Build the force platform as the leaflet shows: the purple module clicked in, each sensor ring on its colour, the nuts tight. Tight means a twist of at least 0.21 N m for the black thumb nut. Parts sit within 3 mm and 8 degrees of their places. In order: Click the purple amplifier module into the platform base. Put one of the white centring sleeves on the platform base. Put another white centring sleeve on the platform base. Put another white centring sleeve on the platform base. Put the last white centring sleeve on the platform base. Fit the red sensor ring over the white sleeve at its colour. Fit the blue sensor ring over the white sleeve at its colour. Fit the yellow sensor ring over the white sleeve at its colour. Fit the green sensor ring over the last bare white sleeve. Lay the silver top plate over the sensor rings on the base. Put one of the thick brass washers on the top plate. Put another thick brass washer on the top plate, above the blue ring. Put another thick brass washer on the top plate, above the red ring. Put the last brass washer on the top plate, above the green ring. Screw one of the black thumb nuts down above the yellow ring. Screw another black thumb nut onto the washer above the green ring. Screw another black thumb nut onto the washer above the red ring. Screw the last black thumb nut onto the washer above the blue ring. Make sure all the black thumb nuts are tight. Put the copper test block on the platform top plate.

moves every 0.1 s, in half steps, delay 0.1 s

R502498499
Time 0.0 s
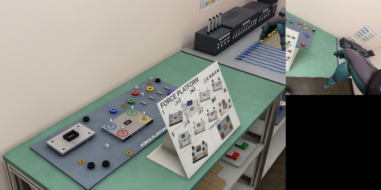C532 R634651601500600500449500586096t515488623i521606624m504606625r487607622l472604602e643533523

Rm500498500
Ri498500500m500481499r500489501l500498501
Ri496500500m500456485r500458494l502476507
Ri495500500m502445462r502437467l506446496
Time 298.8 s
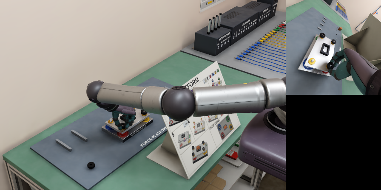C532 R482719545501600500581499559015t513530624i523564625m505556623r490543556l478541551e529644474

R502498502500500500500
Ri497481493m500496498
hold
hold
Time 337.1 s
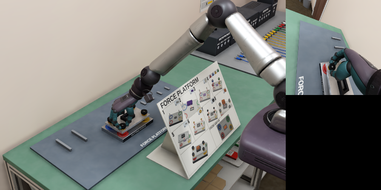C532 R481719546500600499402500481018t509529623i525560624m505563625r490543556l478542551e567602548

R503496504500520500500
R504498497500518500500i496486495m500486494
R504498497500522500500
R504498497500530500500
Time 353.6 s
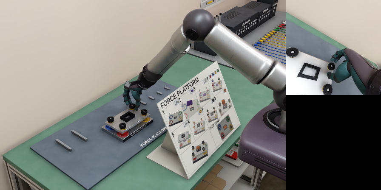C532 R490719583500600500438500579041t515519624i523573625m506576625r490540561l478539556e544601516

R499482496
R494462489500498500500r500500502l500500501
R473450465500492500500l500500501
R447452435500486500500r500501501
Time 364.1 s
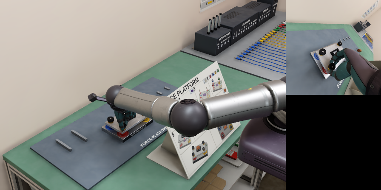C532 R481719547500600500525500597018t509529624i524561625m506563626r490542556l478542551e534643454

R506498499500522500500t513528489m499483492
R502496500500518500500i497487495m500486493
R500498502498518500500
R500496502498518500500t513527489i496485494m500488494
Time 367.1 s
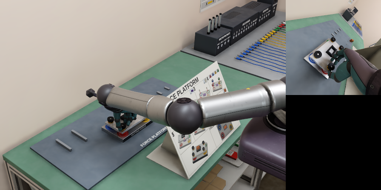C532 R482719547501600500550499587039t515519624i524575625m505570624r490542558l478540552e532646461

Rt500501500m501501501r500500504l500500502
Rr500500502l500500502
R502498500r500500502
hold
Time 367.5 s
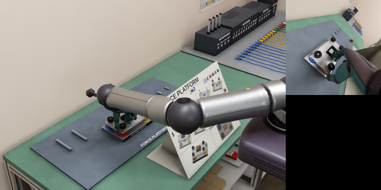C532 R482719547501600500550500587051t516514624i524579625m507580625r490541564l478539557e532646460

R506484501500502500500t499500501r500500502l501500502
R511464507500504500500r500499501
R532452526498512500500
R561452550498522498500l500500501
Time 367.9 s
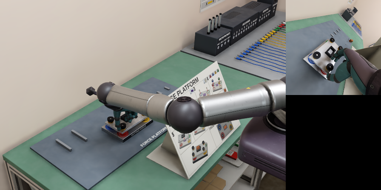C532 R482717547501600500551500586051t515514625i524579625m507580625r490541566l479539559e532645460

R591464576496530499500e487478540
R612478592494536497500e487484552
R621490600494540497500e486494562
R625496602494540497500
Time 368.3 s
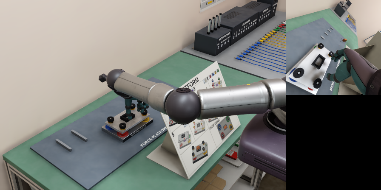C532 R496711558501600497564501577051t515514625i524579625m507580625r490540566l479539559e530640465

R627498603494540499500
R629500603494540499500
R629500603494540499500e492502600
R627500603494542499500
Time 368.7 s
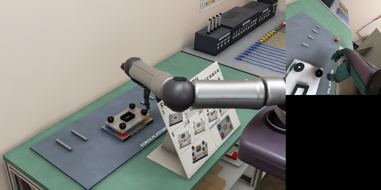C532 R516711575501600493579503561050t515514625i524579625m507580625r490540566l479539559e528638477

R627500603494542499500
R628500605494540499500
R630500605494540499500e518506627
R630498605494540499500e526512632
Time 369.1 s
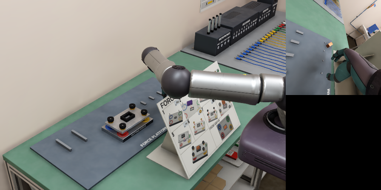C532 R533711589500600490590504544050t515514625i524579625m507580625r490540566l479539559e528638495

R627502601494540501500
R623506598494538501500
R606516582496534501500
R581530563496528501500
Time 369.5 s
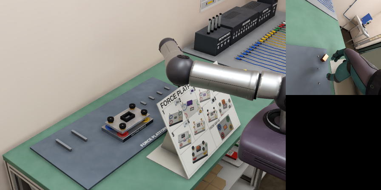C532 R554712607498599486598505521050t515514625i524579625m507580625r490540566l479539559e533640516

R552530539498520500500
hold
R511510507
hold
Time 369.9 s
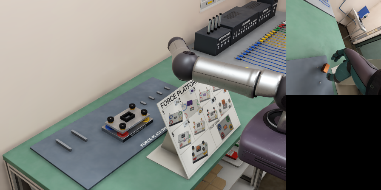C532 R562716613496599485599505510050t515514625i524579625m507580625r490540566l479539559e539642529

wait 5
R500498498
hold
hold
hold
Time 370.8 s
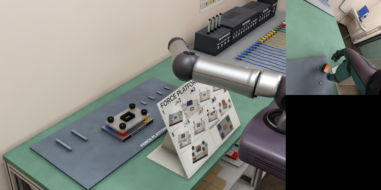C532 R563716613496599485599505510050t515514625i524579625m507580625r490540566l479539559e539643529

R502502498
R501516494
R503532490500498500500
R503546490e497532496
R503552492
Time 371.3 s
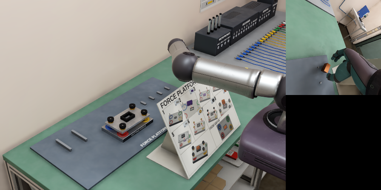C532 R562718613496599485599505510050t515514625i524579625m507580625r490540566l479539559e538644529

R501546496500498500500
R502534498
R502520498
hold
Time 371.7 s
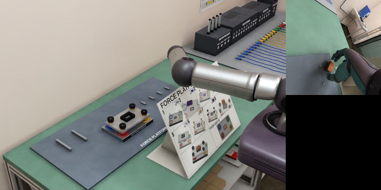C532 R562725612496599485599505511050t515514625i524579625m507580625r490540566l479539559e538648528

hold
hold
hold
Rt500505500i500495500m500495500
hold
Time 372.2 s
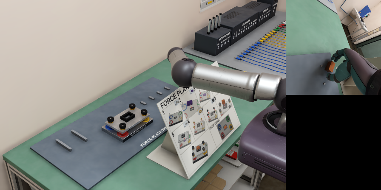C532 R562727612496599485599505511050t515514625i524579625m507580625r490540566l479539559e538649528

Rt500505500i500495500m500495500
Rt500505500i500495500m500495500
Rt500505499i500495500m500495500
Rt500505499i500495500m500495500
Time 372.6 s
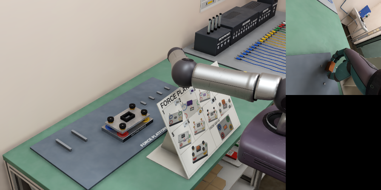C532 R562727612496599485599505511039t515520625i524573625m507573625r490540566l479539559e538649528

Rt500505500i500495500m500495500
Rt500505499i499498499m500498499
Rt501516496i499493498m499494497r500501498l500501498
Rt502526492i498488497m499489496r500500497l501500497
Rt503528491i499486496m499487495r500500497l501500497
Ri498485496m500486495r500500497l501500498
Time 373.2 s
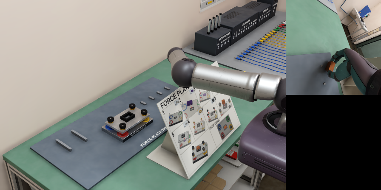C532 R562727612496599485599505511031t515524624i524570625m506570625r490540564l479539558e538649528

Rr500500497l500500498
Rr500500497l500500498
R502494500r500500497l500500498
R502474500
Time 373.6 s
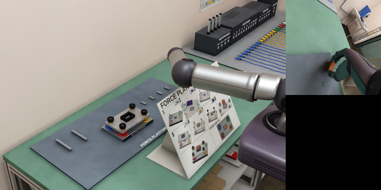C532 R562727612496599485599505511030t515524624i523570625m507570625r490540561l479539555e538649528

R500446498500498502500r500501497l500501498
R486410490500490502500
R469386478500480500500
R431400457500472500500t502527491r499501499l500501499e469444425
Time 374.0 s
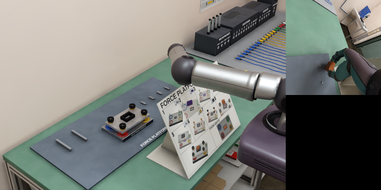C532 R562721612496599485599506513030t515524624i523570625m507570625r490541557l479540553e538645527

R398428435500466500500e464462404
R374462421500464500500e464486398
R361482412500462500500r500501499l500501499
R356492411500462500500
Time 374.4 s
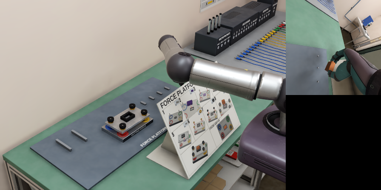C532 R548708603498599485595506529030t515524624i523570625m507570625r490541557l478541552e532637514

R356496409500462500500
R356498409500462500500e486502417
R356498409500462500500e491506422
R356498409500462500500e493508436
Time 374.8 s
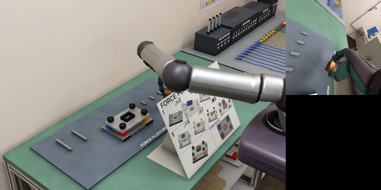C532 R526707589502599485587505548030t515524624i523570625m507570625r490542556l478542551e529636498

R356496411500462500500e497508446
R361498412500464502500e498510456
R367500415500466502500e498518468
R387506429500470502500e498518482
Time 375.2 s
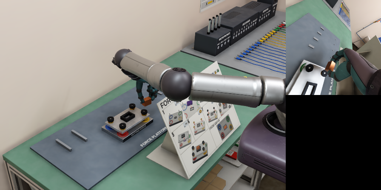C532 R505707577505599486577505563030t515524624i523570625m507570625r490542556l478542551e528638489

R413510443498476500500
R449510465
R475506483498492502500
hold
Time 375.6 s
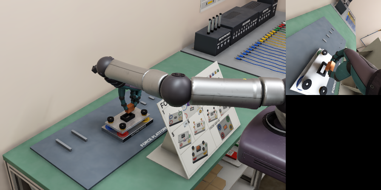C532 R488708566507599487566505575030t515524624i523570625m507570625r490542556l478542551e528640486

R500498498500498502500
hold
hold
hold
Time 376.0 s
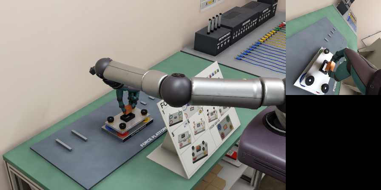C532 R485709564507599487564506576030t515524624i523570625m507570625r490542556l478542551e528640486

hold
R504496501
R505496503
hold
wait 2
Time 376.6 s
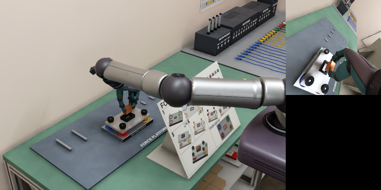C532 R486709565507599487564506576030t515524624i523570625m507570625r490542556l478542551e528640486

hold
R504500499
R504504499
R504510499
R504512499500502500500
R504512501
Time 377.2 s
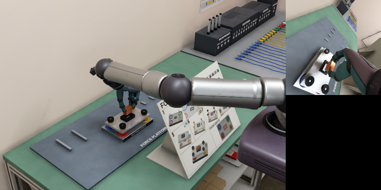C532 R486709565507599487564506576030t515524624i523570625m507570625r490542556l478542551e528641486

R504512501
R502512502
R502512500
R502510500
